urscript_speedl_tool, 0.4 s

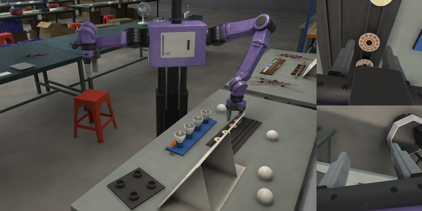R -344 443 1320, 0 100 0, 16 0 99, 75. L 415 719 1302, 0 100 0, -79 0 62, 52. Base. Camera 770, 0 43 90, 100 1 0

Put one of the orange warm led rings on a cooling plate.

speedl(in_tool([0.000, 0.000, 0.000, 0.00, 0.00, 0.00]), a=5) # right
rq_move(52) # right
speedl(in_tool([0.001, 0.000, 0.051, 0.00, 0.00, 0.00]), a=5) # left
rq_move(113) # left
set_base([0.000, 0.000, 0.000])
